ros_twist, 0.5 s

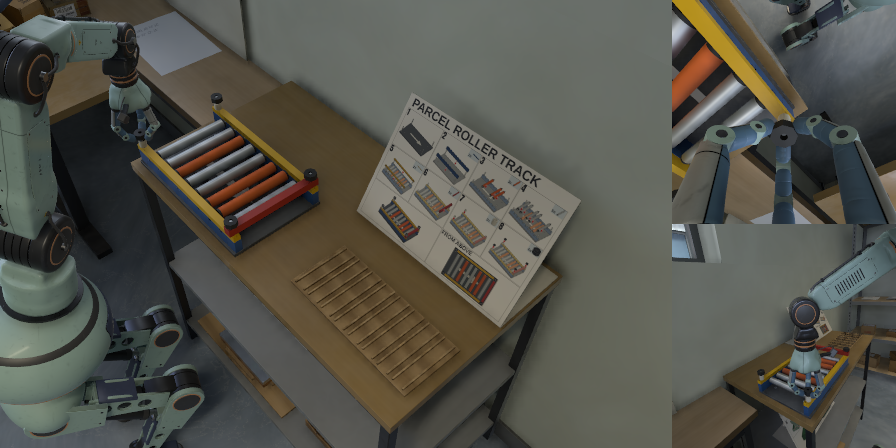R 242 262 97, 0 -1 -100, -63 78 -1, 23, tips 0 -21 146, 18 10 146, -15 7 144. Base. Camera 155 -1009 1108, 28 60 -75, 90 -43 0

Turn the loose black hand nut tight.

twist: {linear: {x: 0.003, y: -0.004, z: -0.001}, angular: {x: 0.00, y: 0.00, z: -2.23}}
gripper: {position: 0.008}
thumb: {thumb_x: 0.000, thumb_y: 0.000, thumb_z: 0.000}
index: {index_x: 0.000, index_y: 0.000, index_z: 0.000}
middle: {middle_x: 0.000, middle_y: 0.000, middle_z: 0.000}
cmd_vel: {linear: {x: 0.000, y: 0.000}, angular: {z: 0.000}}
